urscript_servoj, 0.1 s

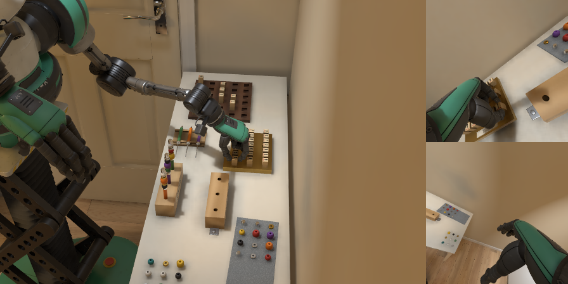R joints 98 79 -45 121 -88 104 -140, 367 -307 479, -1 0 -100, 100 0 -1, 96, tips 15 -12 123, 21 106 124, 4 106 125, -13 107 122, -28 104 102. L joints 16 24 -18 103 6 -76 35, 521 231 41, 0 0 -100, -97 -23 0, 6, tips 16 -32 124, 16 -62 125, 6 -45 63, -10 -42 56, -22 -42 51. Torso joints 305. Base. Camera 795 -789 1036, -24 71 -66, 95 31 0
servoj([1.7169, 1.3849, -0.7930, 2.1170, -1.5348, 1.8162, -2.4436]) # right
rq_move(0) # right
set_thumb([0.015, -0.012, 0.123]) # right
set_index([0.021, 0.106, 0.124]) # right
set_middle([0.004, 0.106, 0.125]) # right
set_ring([-0.013, 0.107, 0.122]) # right
set_little([-0.028, 0.104, 0.102]) # right
servoj([0.2768, 0.4182, -0.3127, 1.8056, 0.1034, -1.3269, 0.6170]) # left
rq_move(238) # left
set_thumb([0.016, -0.032, 0.124]) # left
set_index([0.016, -0.062, 0.125]) # left
set_middle([0.006, -0.045, 0.063]) # left
set_ring([-0.010, -0.042, 0.056]) # left
set_little([-0.022, -0.042, 0.051]) # left
set_torso([0.305])
set_base([0.000, 0.000, 0.0000])

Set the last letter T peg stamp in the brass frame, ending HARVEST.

rq_move(226) # left
set_thumb([0.016, -0.028, 0.124]) # left
set_index([0.016, -0.066, 0.125]) # left
set_middle([0.006, -0.044, 0.065]) # left
set_ring([-0.010, -0.041, 0.058]) # left
set_little([-0.021, -0.041, 0.052]) # left
set_base([0.000, 0.000, 0.0001])
